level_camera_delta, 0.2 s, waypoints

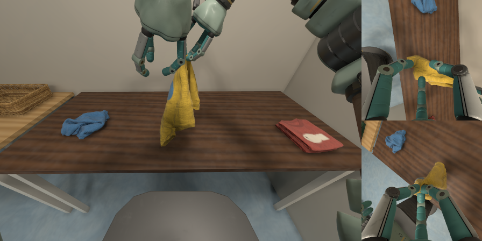R 25 98 456, -50 86 13, 86 50 3, 1, tips 0 -12 145, 3 1 146, -8 3 144. L -64 87 309, -35 86 37, -38 -50 78, 41, tips 0 28 147, 24 -14 147, -25 -14 147. Base. Head 0 40. Camera 1292, 0 65 76, 100 0 0

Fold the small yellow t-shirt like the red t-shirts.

R500499500500500500538t500528481i465480463m533482470 L440500490497528491500t500500501i500500500m500499499 B500500500 E499500
